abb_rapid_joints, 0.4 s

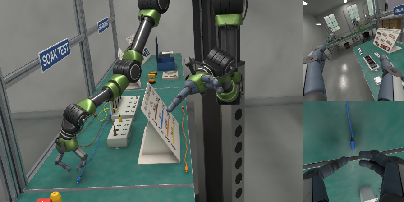R joints -11 34 46 155 59 68, 689 -112 858, -2 21 -98, -71 69 16, 24, tips 0 -21 129, 12 20 130, -12 19 131. L joints 32 0 132 35 -69 46, 571 463 1253, 81 58 -7, 50 -75 -43, 126, tips 0 75 145, 12 -74 147, -12 -74 147. Torso joints 734. Base. Camera 1225 1068 1556, -60 -73 -32, -75 66 -9
T_ROB_R: MoveAbsJ [-11.1,34.2,45.6,155.0,58.6,68.0], vmax, fine, tool0;
T_ROB_R: g_MoveTo 23.8;
T_ROB_R: Set_thumb [0.0,-21.1,129.3];
T_ROB_R: Set_index [11.5,20.1,130.4];
T_ROB_R: Set_middle [-11.5,19.4,130.7];
T_ROB_L: MoveAbsJ [31.5,0.0,131.7,34.5,-68.5,45.8], vmax, fine, tool0;
T_ROB_L: g_MoveTo 126.1;
T_ROB_L: Set_thumb [0.0,75.2,145.4];
T_ROB_L: Set_index [11.5,-74.1,146.5];
T_ROB_L: Set_middle [-11.5,-74.1,146.5];
Set_torso [733.6];
Set_base [0.0,0.0,0.0];

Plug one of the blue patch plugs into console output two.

T_ROB_R: MoveAbsJ [-12.3,31.1,46.8,150.1,55.4,72.9], vmax, fine, tool0;
T_ROB_R: Set_thumb [0.0,-21.0,129.2];
T_ROB_R: Set_index [11.5,20.7,130.4];
T_ROB_R: Set_middle [-11.5,19.9,130.4];
T_ROB_L: MoveAbsJ [31.6,-0.1,131.8,34.6,-68.5,45.8], vmax, fine, tool0;
